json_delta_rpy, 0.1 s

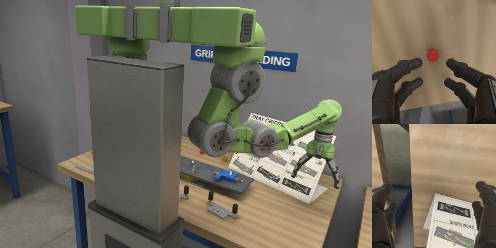R 425 -400 1010, 0 0 -100, -9 100 0, 126, tips 18 -74 147, 18 74 147, -18 74 147, -18 -74 147. L 462 591 903, 0 0 -100, -96 26 0, 36, tips 18 26 147, 18 -26 146, -18 -26 147, -18 26 147. Base. Camera -681 -517 1534, 80 50 -32, 54 -84 4

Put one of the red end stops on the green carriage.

{"left": {"position": {"x": -0.1, "y": 0.0, "z": -6.5}}}
